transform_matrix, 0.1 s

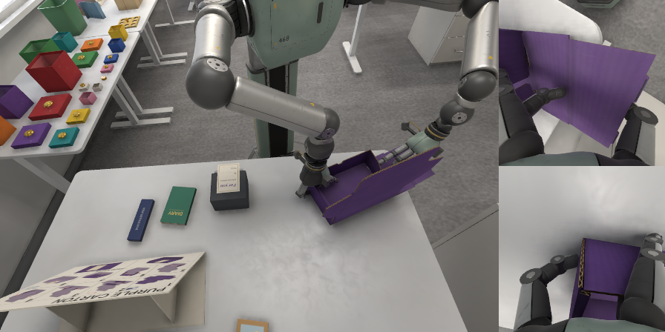R 498 -118 809, 5 -4 -100, -28 96 -5, 6, tips 0 -12 129, 23 95 136, 0 12 131, -23 98 134. L 527 216 801, 2 -39 -92, -4 92 -39, 44, tips 0 32 129, 23 -103 129, 0 -30 131, -23 -102 129. Base. Camera 844 -374 1566, -57 11 -81, 33 94 -11
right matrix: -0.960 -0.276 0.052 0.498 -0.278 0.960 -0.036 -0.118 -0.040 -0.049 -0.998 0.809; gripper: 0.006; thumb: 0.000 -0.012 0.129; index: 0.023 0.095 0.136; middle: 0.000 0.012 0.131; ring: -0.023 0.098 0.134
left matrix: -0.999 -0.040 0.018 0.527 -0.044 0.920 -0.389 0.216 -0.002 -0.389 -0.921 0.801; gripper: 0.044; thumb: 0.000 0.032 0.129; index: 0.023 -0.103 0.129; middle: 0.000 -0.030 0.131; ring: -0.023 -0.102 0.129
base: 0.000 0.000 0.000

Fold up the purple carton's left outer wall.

right matrix: -0.958 -0.280 0.054 0.497 -0.283 0.957 -0.067 -0.119 -0.033 -0.080 -0.996 0.805; gripper: 0.000; thumb: 0.000 0.000 0.122; index: 0.023 0.089 0.140; middle: 0.000 -0.007 0.117; ring: -0.023 0.090 0.139
left matrix: -0.999 -0.043 0.008 0.527 -0.044 0.972 -0.230 0.211 0.002 -0.230 -0.973 0.811; index: 0.023 -0.103 0.128
